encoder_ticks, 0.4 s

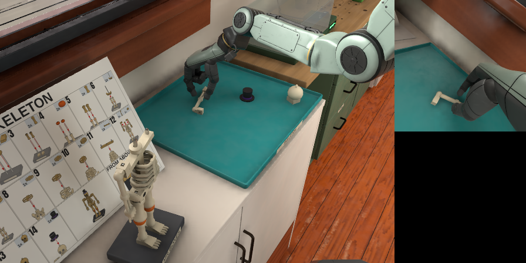R joints 24 17 71 23 -57 -35, 649 -152 42, -1 7 -100, 100 9 0, 10, tips 20 35 149, 21 76 150, 8 53 89, -13 48 80. Torso joints 748. Camera 165 718 694, 38 -68 -63, -87 -49 0
2317,2237,2853,2314,1395,1652,10,20,35,149,21,76,150,8,53,89,-13,48,80,748

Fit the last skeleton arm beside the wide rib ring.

2310,2241,2812,2321,1431,1642,10,20,35,149,20,76,150,8,52,89,-13,48,80,748
